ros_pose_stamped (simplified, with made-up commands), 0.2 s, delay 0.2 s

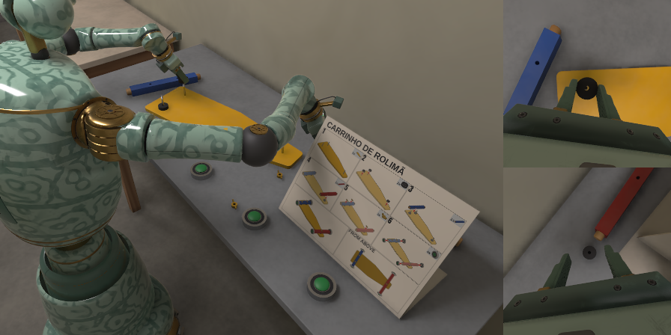R 625 -515 907, 33 -45 -83, -81 -59 0, 60. L 635 136 895, 45 -12 -89, -25 -97 0, 35. Base. Camera -263 -899 1648, 59 46 -67, 62 -79 1
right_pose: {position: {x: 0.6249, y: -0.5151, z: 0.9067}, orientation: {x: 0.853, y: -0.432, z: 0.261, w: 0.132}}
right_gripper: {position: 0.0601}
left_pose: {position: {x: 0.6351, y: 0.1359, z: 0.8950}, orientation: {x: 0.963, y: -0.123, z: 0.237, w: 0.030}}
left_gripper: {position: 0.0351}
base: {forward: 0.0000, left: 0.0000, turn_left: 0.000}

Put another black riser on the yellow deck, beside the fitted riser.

right_pose: {position: {x: 0.6248, y: -0.5149, z: 0.9069}, orientation: {x: 0.853, y: -0.432, z: 0.261, w: 0.132}}
left_pose: {position: {x: 0.6357, y: 0.1361, z: 0.8912}, orientation: {x: 0.963, y: -0.123, z: 0.238, w: 0.030}}
left_gripper: {position: 0.0254}
base: {forward: -0.0001, left: 0.0000, turn_left: 0.000}
